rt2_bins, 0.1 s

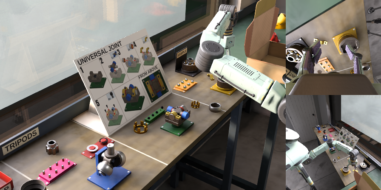R 487 -490 101, 0 0 -100, -63 78 1, 75. Base. Camera 517 1250 876, 17 -86 -49, -98 -20 0

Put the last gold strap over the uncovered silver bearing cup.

0 139 122 122 126 128 116 96 128 128 128
